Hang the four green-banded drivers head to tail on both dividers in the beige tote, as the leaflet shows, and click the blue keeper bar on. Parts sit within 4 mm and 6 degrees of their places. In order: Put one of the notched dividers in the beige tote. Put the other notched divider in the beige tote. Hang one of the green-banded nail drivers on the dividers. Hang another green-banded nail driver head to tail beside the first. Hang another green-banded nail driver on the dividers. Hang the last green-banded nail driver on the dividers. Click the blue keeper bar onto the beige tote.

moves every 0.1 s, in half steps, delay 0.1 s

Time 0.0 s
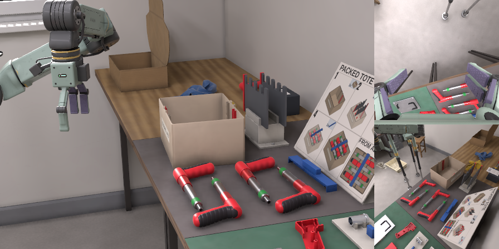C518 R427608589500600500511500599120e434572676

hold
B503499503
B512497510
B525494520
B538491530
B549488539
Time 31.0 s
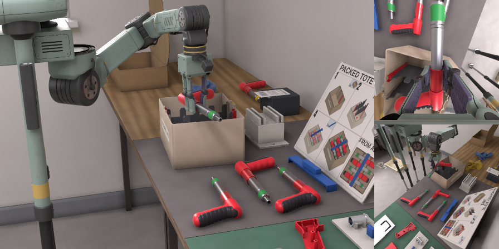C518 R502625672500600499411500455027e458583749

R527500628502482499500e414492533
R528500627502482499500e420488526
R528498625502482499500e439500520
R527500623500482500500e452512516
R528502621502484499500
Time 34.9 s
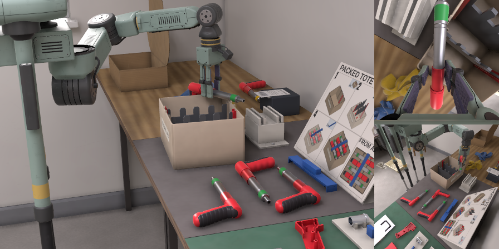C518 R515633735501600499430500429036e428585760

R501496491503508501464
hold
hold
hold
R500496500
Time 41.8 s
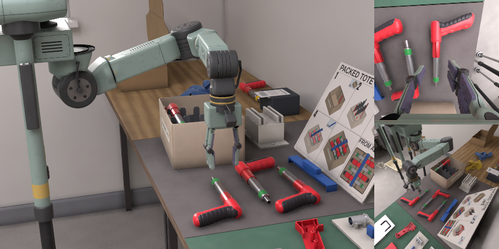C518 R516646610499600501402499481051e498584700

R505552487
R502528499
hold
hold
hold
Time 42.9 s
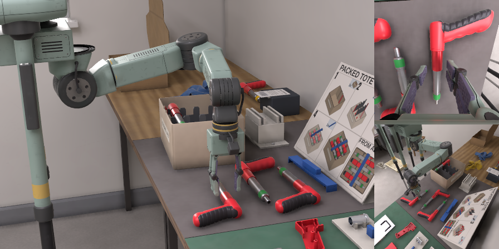C518 R517662608500600500402500481044e501592696

R498530501500500500500
R500516500
hold
hold
hold
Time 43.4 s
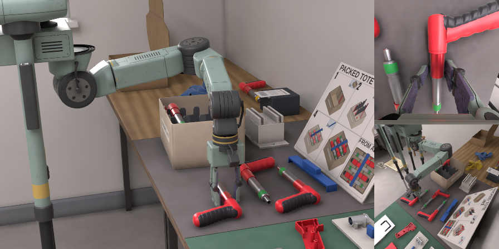C518 R517668608500600500402500481040e501595696

R500500500500500500460
hold
hold
hold
hold
hold
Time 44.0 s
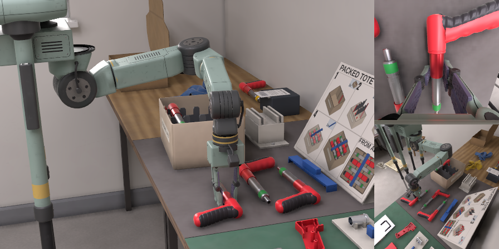C518 R517668608500600500402500481027e501595696

hold
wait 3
R500482500
R500460500
R500424500
R498396501
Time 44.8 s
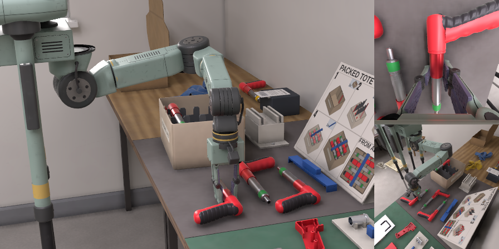C518 R517665608500600500402500481026e501594696

R497378508500498500500
R492382521500494500500
R483388546500488500500
R472408573501482502500
R463434596501474502500
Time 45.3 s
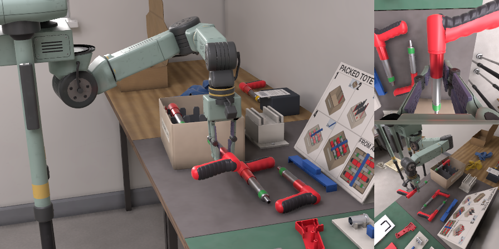C518 R515636613501600500403501477026e496579701

R456462615501470502500
R451480625501468502500e428494616
R450490628501466502500
R452496627501466502500
R453498624501468502500
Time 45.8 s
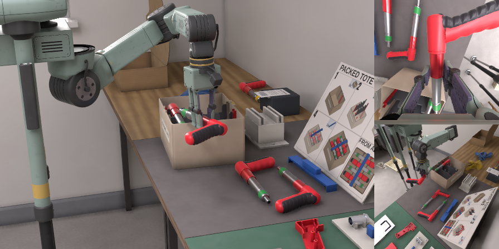C518 R504626642501600500412501452026e478574729

R455500617501470502500
R461504602501472502500
R472508573501480502500
R483510542501488502500
R493508520
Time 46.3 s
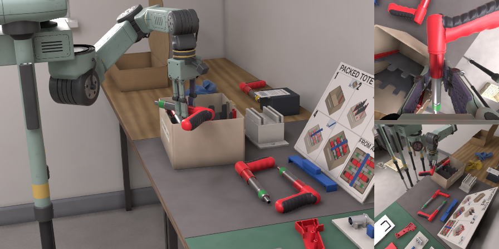C518 R493628670501600500428500431026e452579751

R498504510501498502500
hold
hold
hold
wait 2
R499506503
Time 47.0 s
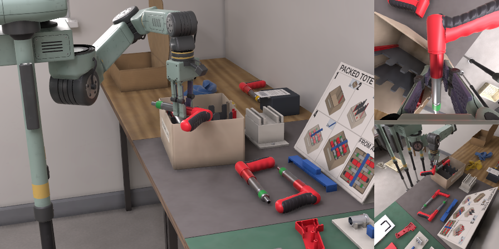C518 R492629672500600501429500430026e451579752

R497514503
R497516503
R498516501500500500510
R500510500500500500505
hold
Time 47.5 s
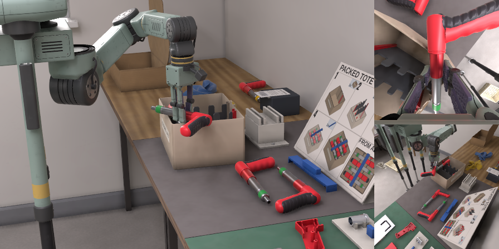C518 R492633673500600501429500430028e451581752

hold
R500500500498500501504
hold
R500500500500500500500
hold
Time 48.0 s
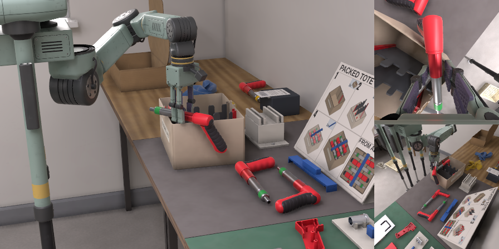C518 R492633673500600500429500430036e451581753

hold
hold
hold
hold
hold
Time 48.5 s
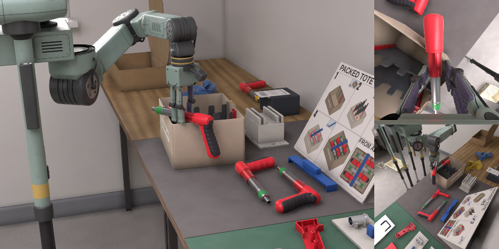C518 R492633673500600500429500430036e451581753

hold
R503498503500496500495
R505496507500494500464
hold
hold
hold
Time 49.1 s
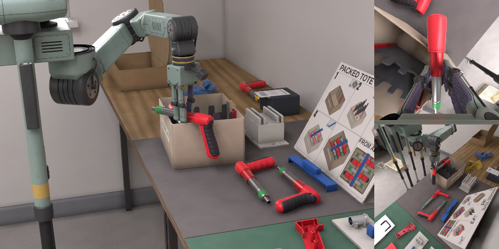C518 R492632674500600500431500428027e450581753

R500498500
R500486500
R500468500
R502440504499502498500
R502414510500506500500
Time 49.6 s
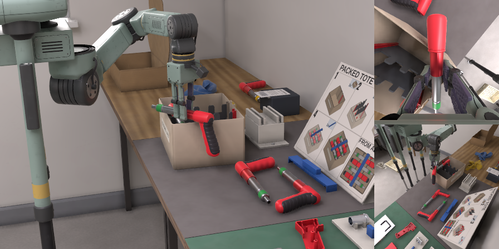C518 R492630674500600500431500428027e450580752

R506398524500514500500
R508402538501526502500
R513420566501544502500e471492508
R517446586503556501500e454494515
R519472594503560501500e443488514
